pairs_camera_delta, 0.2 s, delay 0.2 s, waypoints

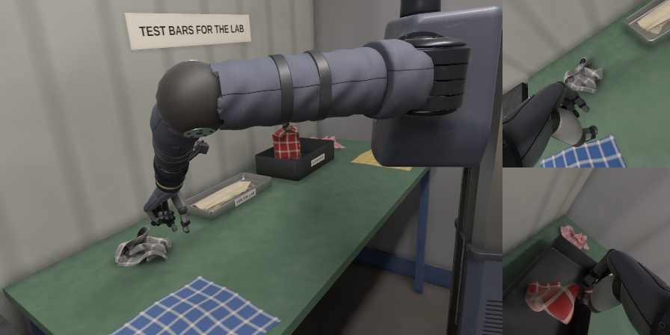R 159 -176 1551, 20 88 44, 57 -47 68, 0, tips 11 30 124, 18 43 123, 6 45 63, -10 43 56, -22 42 51. L -176 146 886, 31 90 31, 78 -5 -63, 16, tips 15 -25 124, 15 -68 125, 6 -44 74, -10 -40 66, -22 -39 59. Base. Camera 530, -9 -95 -31

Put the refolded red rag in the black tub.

R: position x=-21 y=+56 z=-19 rotation rx=-4.3 ry=-0.7 rz=+3.2 thumb thumb_x=+5 thumb_y=+11 thumb_z=-3 index index_x=+1 index_y=-8 index_z=-4 middle middle_x=+0 middle_y=+0 middle_z=+0 ring ring_x=+0 ring_y=-1 ring_z=+0 little little_x=+1 little_y=-1 little_z=+1 | L: position x=+1 y=+1 z=+1 grip=+1 thumb thumb_x=+0 thumb_y=+1 thumb_z=+0 index index_x=+0 index_y=+0 index_z=+0 middle middle_x=+0 middle_y=+0 middle_z=+0 ring ring_x=+0 ring_y=-1 ring_z=+0 little little_x=+1 little_y=+0 little_z=-1 | base forward=+0 left=+0 turn_left=+0.0
